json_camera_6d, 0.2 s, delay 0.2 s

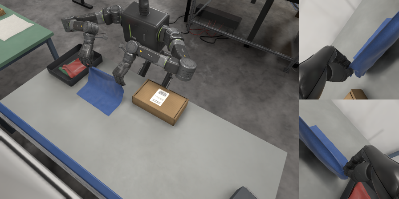R -373 -216 1252, -4 64 76, -31 72 -62, 0, tips 14 41 125, 21 51 126, 4 50 126, -13 47 122, -27 49 109. L -171 -103 1177, 2 71 71, 75 -47 45, 0, tips 15 -46 123, 19 -54 126, 2 -47 125, -13 -47 121, -28 -49 109. Base. Camera 1883, 3 -59 -80
{"right": {"position": [-0.373, -0.216, 1.252], "rotation": [0.948, 0.268, -0.171, -0.315, 0.716, -0.623], "gripper": 0.000, "thumb": [0.014, 0.041, 0.125], "index": [0.021, 0.051, 0.126], "middle": [0.004, 0.050, 0.126], "ring": [-0.013, 0.047, 0.122], "little": [-0.027, 0.049, 0.109]}, "left": {"position": [-0.171, -0.103, 1.177], "rotation": [-0.656, -0.527, 0.541, 0.754, -0.474, 0.454], "gripper": 0.000, "thumb": [0.015, -0.046, 0.123], "index": [0.019, -0.054, 0.126], "middle": [0.002, -0.047, 0.125], "ring": [-0.013, -0.047, 0.121], "little": [-0.028, -0.049, 0.109]}, "base": [0.000, 0.000, 0.000]}

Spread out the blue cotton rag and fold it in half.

{"right": {"position": [-0.390, -0.186, 1.253], "rotation": [0.949, 0.271, -0.165, -0.316, 0.769, -0.555], "gripper": 0.000, "thumb": [0.020, 0.074, 0.107], "index": [0.019, 0.029, 0.116], "middle": [0.005, 0.040, 0.121], "ring": [-0.013, 0.048, 0.122], "little": [-0.027, 0.049, 0.109]}, "left": {"position": [-0.188, -0.071, 1.177], "rotation": [-0.651, -0.532, 0.542, 0.755, -0.527, 0.390], "gripper": 0.000, "thumb": [0.020, -0.074, 0.108], "index": [0.020, -0.033, 0.117], "middle": [0.005, -0.038, 0.120], "ring": [-0.013, -0.047, 0.122], "little": [-0.028, -0.049, 0.109]}, "base": [0.000, 0.000, 0.000]}
